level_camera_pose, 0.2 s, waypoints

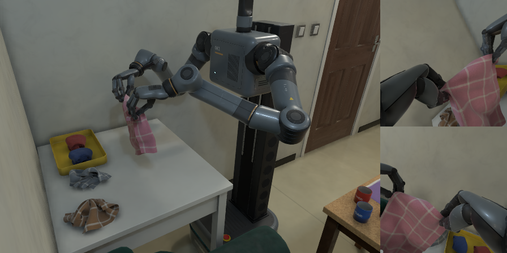R -261 395 1022, 1 82 -57, -78 -35 -52, 0, tips 14 43 123, 24 49 124, 6 51 126, -13 48 121. L -183 388 863, -46 89 4, 87 44 21, 0, tips 16 -42 122, 24 -54 124, 6 -55 124, -13 -49 121. Base. Camera 1477, 0 46 89, 100 0 0
R435599506501582443422465448000t500500500i500500500m500500500r500500500 L454597466454589504587544521000t500500500i500500500m500500500r500500500 B500500500

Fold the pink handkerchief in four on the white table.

R435598505499583444422464448000t508535480i498477488m500485492r500501500 L455598466455589509588542522000t506469483i498520490m500511494
